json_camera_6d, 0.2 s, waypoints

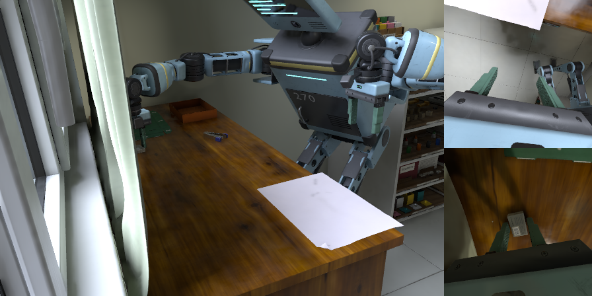R -297 -7 1306, 7 92 39, 80 -28 53, 36. L 385 -65 1008, 7 92 38, -37 -33 87, 80. Base. Camera 492, -6 -92 -38
{"right": {"position": [-0.297, -0.007, 1.306], "rotation": [-0.596, -0.273, 0.756, 0.801, -0.280, 0.530], "gripper": 0.036}, "left": {"position": [0.385, -0.065, 1.008], "rotation": [-0.928, 0.198, -0.316, -0.367, -0.333, 0.868], "gripper": 0.080}, "base": [0.000, 0.000, 0.000]}

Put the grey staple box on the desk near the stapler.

{"right": {"position": [-0.297, -0.007, 1.305], "rotation": [-0.596, -0.272, 0.756, 0.800, -0.280, 0.530], "gripper": 0.028}, "left": {"position": [0.385, -0.065, 1.008], "rotation": [-0.928, 0.198, -0.317, -0.368, -0.333, 0.868], "gripper": 0.080}, "base": [0.000, 0.000, 0.000]}
